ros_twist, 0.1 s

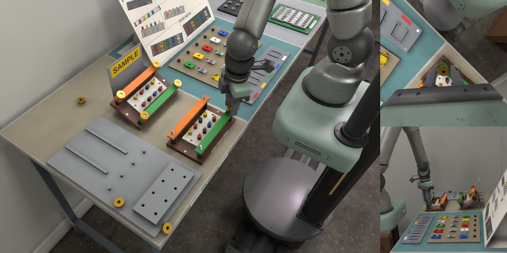R 260 223 72, 0 0 -100, -74 68 0, 34. Base. Camera 18 841 755, 34 -54 -77, -84 -55 2

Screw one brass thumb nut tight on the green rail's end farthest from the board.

twist: {linear: {x: 0.000, y: 0.000, z: 0.000}, angular: {x: 0.00, y: 0.00, z: -0.15}}
gripper: {position: 0.034}
cmd_vel: {linear: {x: 0.000, y: 0.000}, angular: {z: 0.00}}
